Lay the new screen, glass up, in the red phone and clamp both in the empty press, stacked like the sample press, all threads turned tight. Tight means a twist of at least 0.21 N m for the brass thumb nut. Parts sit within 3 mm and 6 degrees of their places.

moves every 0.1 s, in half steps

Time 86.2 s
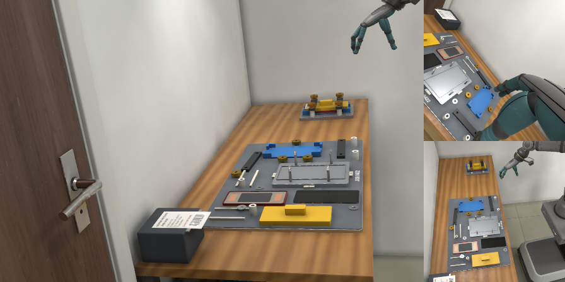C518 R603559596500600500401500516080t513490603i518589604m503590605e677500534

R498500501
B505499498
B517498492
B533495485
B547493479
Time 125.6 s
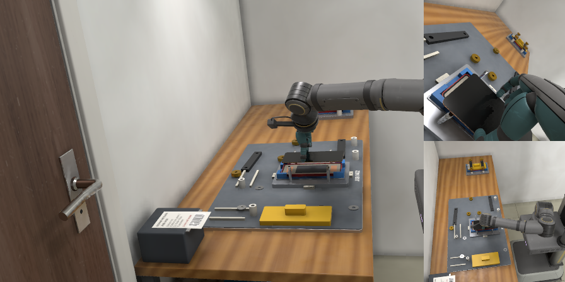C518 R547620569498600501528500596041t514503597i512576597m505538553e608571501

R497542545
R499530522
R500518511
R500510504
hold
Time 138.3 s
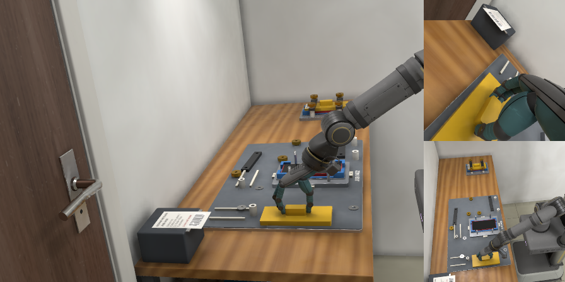C518 R532632518500600500403500525043t513512605i518567605m503568605e628550511

R501474506t501517497i499488498
R507456525
R518444558
R531438598
R542436628500502500500
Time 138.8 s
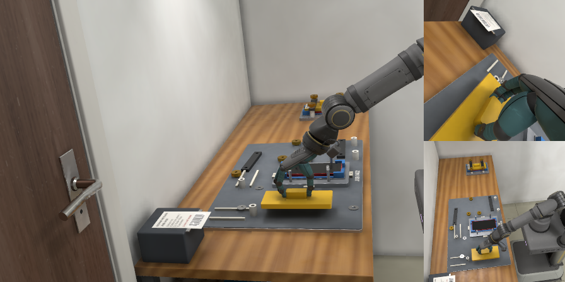C518 R534625524500600500403500525043t513511604i518567605m503567605e631546516

R549440646
R553446656
R556460661e541476572
R555476666e531486557
R555496659
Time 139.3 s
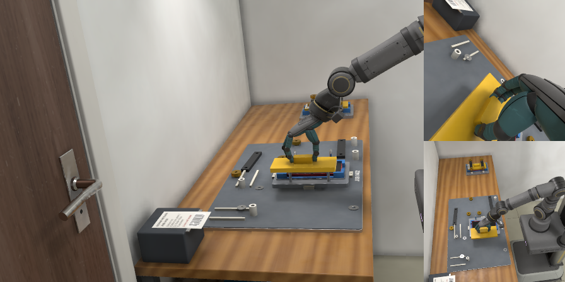C518 R544615557500600500403500526043t513511604i518567605m503567605e640539532

R550512644
R540526615
R527536578
R514534544
R507526521
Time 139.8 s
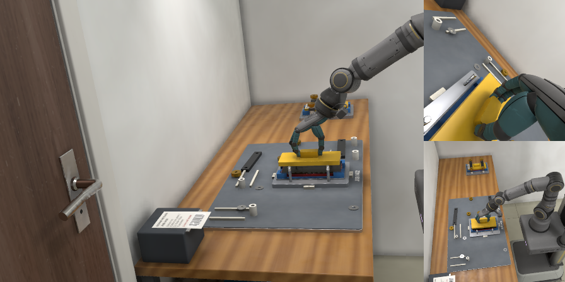C518 R550620574500600500403500526043t513511604i518567605m503567605e640538541

R502514510500502500500
hold
hold
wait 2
R500502500502498499500
R500504500504498498500
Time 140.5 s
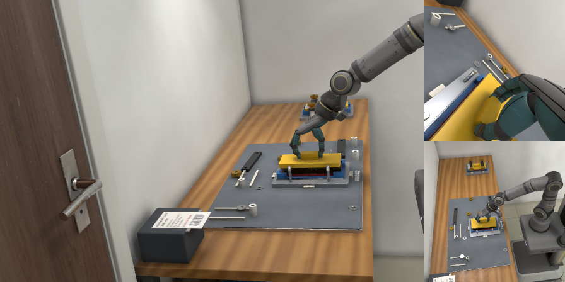C518 R551622575500600500404500526043t513511604i518567605m503567605e639538542

R502508499
R500512500
R501514502
R501516502t500518497i500489499
R501514502
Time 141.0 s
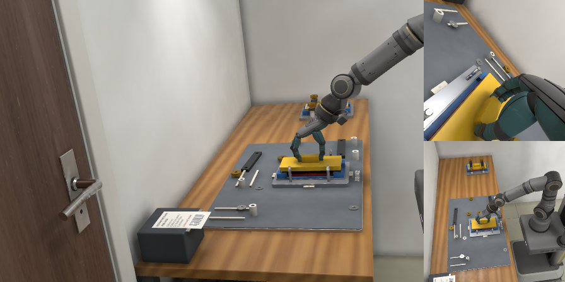C518 R551624575501600501403500526043t513511604i518567605m503567605e638538543

R500512500
hold
hold
hold
hold
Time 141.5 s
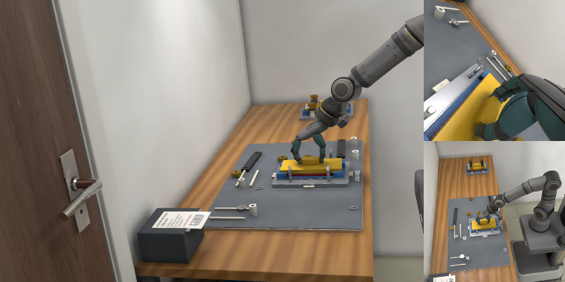C518 R551626575501600501403500526043t512511604i518567606m503567606e638538544

hold
R499500503t500509499i500494499m500497499
Rt501500500i500499500m500499500
Rt500499500i500501500m500501500
Rt500499500i500502500m500502500
R500500500t500499500i500503500m500503500
Rt500498500i500503500m500503500
Rt500493500i500506500m500506500
Rt500495500
hold
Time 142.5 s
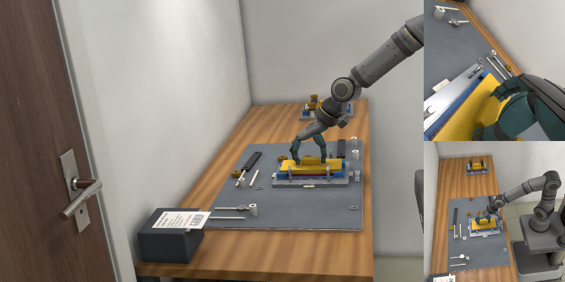C518 R551626575501600501403500526055t512505605i518573606m503573606e638538544

hold
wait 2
R501488502500498500500
R501470502
R516458513500492500500
R544456527500482500500
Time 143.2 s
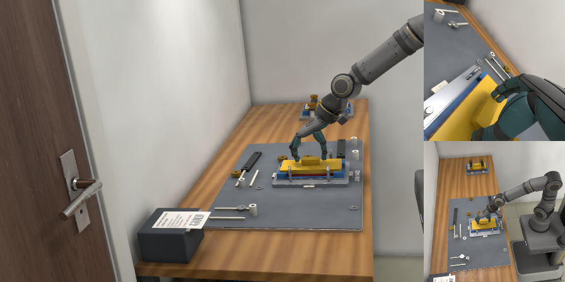C518 R551623576501600502403500525058t512504605i518575606m503575606e639538542

R576466546499470498500
R599478560498460501500
R614488569498452501500
R620496573499450503500
R617500570498450501500
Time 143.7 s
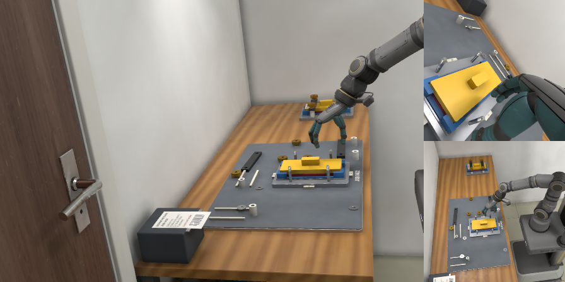C518 R569618586500600501400500500058t512504605i518575606m503575606e646538539

R608506565498456501500
R588508554499464498500
R565510540499474498500
R543508525499482498500
R524506516
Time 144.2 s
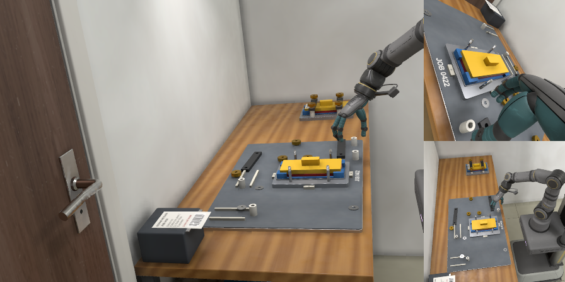C518 R585619596500600500403500477058t512504605i518575606m503575606e645538544

hold
R504502505
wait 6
R498500501
hold
hold
R498506501t500506500i500495500m500494500
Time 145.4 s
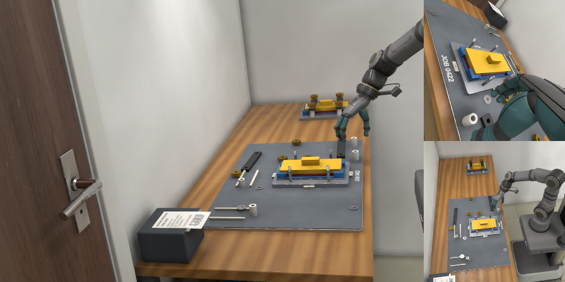C518 R587620597500600500403500475058t512504605i518575606m503575606e644538545

R497510499t500511500i500490500m500489500
R499518498t500512500i500489500m500488500
R499522498t500507500m500493500
R500526500t501507499i500495499m500497499
R498530501t500499500i500498500m500497500
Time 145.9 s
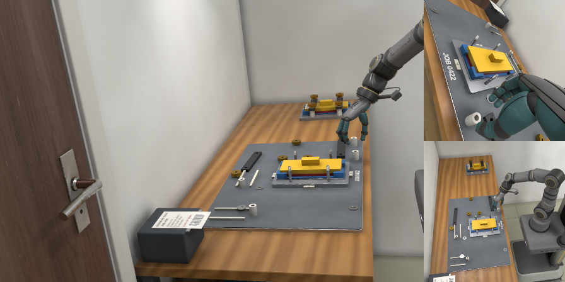C518 R587623597500600500403500475035t513516604i518563605m503563605e643538546

R499532503t500501500m500499500
R498532501t500510498i500492499m500495499
R500530500t500502500i500498500m500498500
R500528500t500506499i500496499m500497499
R500524500t500497501i500502501m500501501
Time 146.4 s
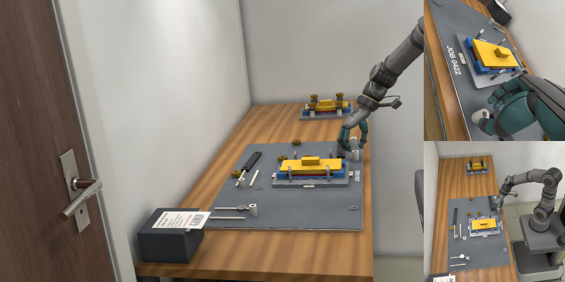C518 R587629597500600500403500475025t513521604i518558605m503559605e642538550

R499520503i500502500m500501500
R499514503
R498510501
R500506500
hold
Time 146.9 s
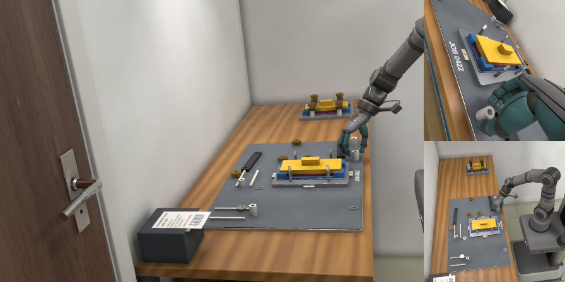C518 R587632597500600500403500475029t513519605i518560605m503560605e641538551

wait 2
Rt500503500i500498500m500498500
Rt500505500i500496500m500496500
Rt500505500m500496500
Rt500505500i500496500m500495500
Rt500504500i500496500m500495500
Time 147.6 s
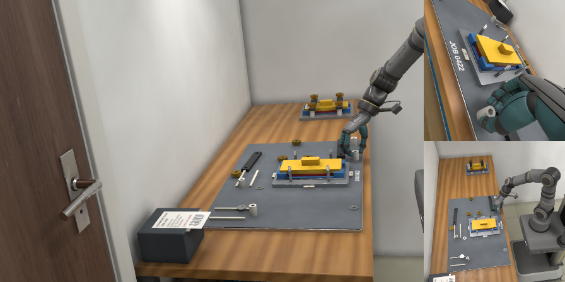C518 R587632597500600500403500475020t513524605i518556605m503556605e641538551

Rt500504500i500496500m500495500
R498500501t500504500i500496500m500495500
Rt500504500i500496500m500495500
Rt499500500i500496500m501500500
Rt500504499i500499500m500500499
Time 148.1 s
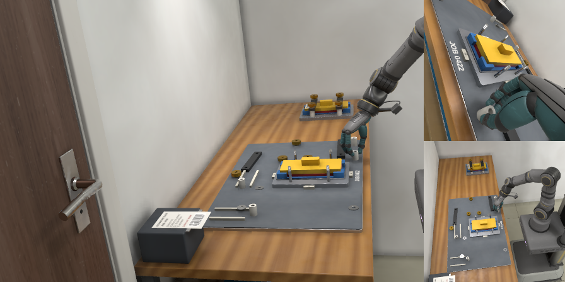C518 R587632597500600500403500475012t513526605i518552605m503551606e641538551

Rt500508498i499497499m500498499
Rt501511496i499496498
R500498500t501508497i499496498m500497499
R498486501t500508498i500495499m500496499
R495472498500502500500
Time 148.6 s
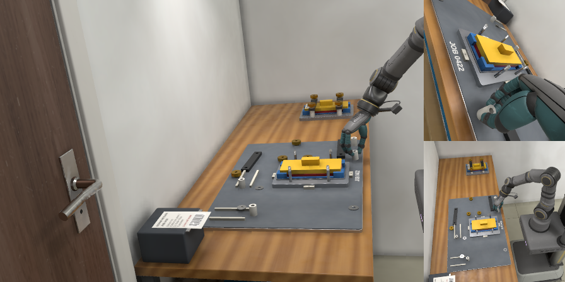C518 R587632597500600500403500475010t513529604i518552605m503551605e641538551

R481454491500512500500
R464442481500524500500
R439432469500540500500
R422428459500550500500e525504426
R417436457500554500500
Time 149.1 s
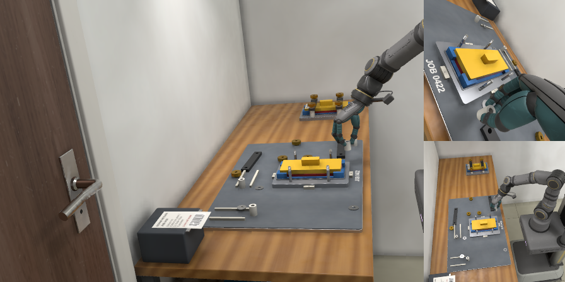C518 R581623594500600500401500488010t513528605i518552606m503551606e645538542

R422450459501552502500
R438470468501542502500t500509497i499494498m501496498
R453486477499530503500t500510497
R470496487499518503500t501511496i499493497m501495498
R482502493498510501500t500508498i500495499m500497499
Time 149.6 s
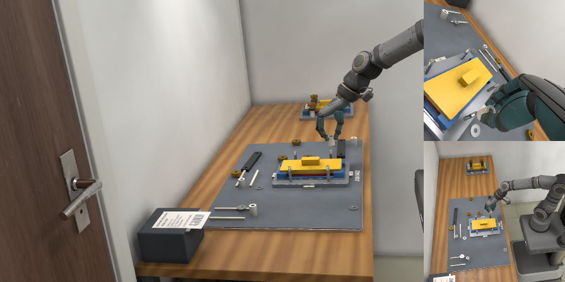C518 R568615587500600501402500517010t513528605i518551605m503551605e647539535

R492502497
R497502499500502500500i500496499
hold
hold
hold
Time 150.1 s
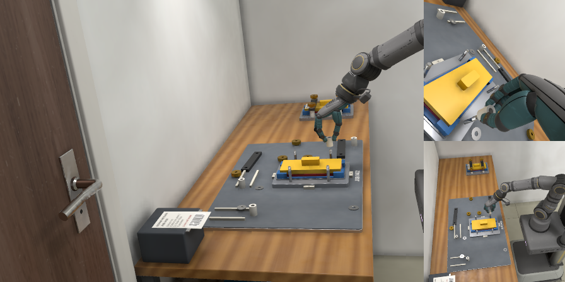C518 R567615586500600500402500520010t513528605i518552606m503551606e646539534

R500502500
R501506502
R501512502
R501520502
R498528501
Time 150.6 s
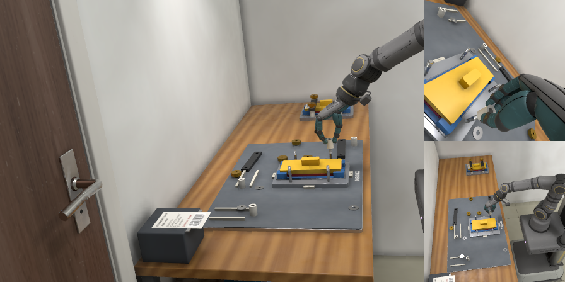C518 R567617586500600500402500520010t513528605i518552606m503551606e646539535

R498536501
R498542501
R501544502
R501544502
R499540503
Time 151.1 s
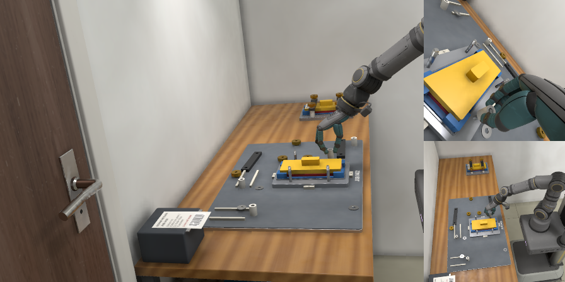C518 R567624586500600500402500520010t513528605i518552606m503551606e644538539

R498534501
R498526501499500498500
hold
hold
hold
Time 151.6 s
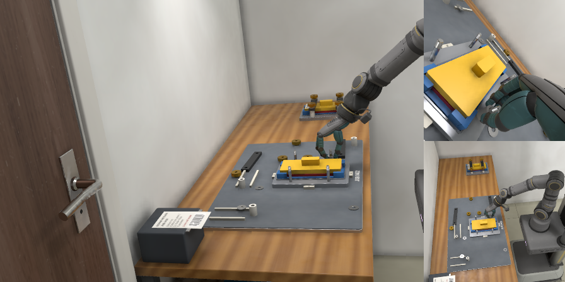C518 R567629586500600500402500520010t513528605i518552606m503551606e643538543

hold
Rt500506499
Rt500502500i500499500m500499500
Rt500499500i500501500m500501500
Ri500502500m500502500
Rt500498500i500502500m500502500
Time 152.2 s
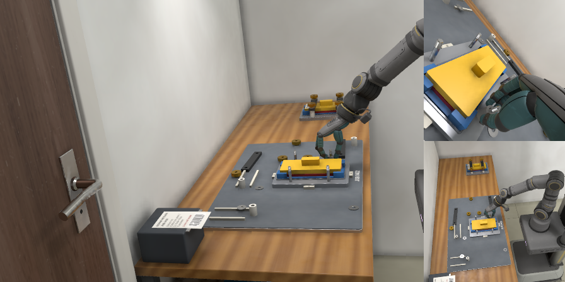C518 R567629586500600500402500520013t513526605i518553606m503552606e643538543

Rt500498500i500503500m500503500
Rt500494500i500505500m500506500
Rt500492500i500507500m500507500
Ri500505500
hold
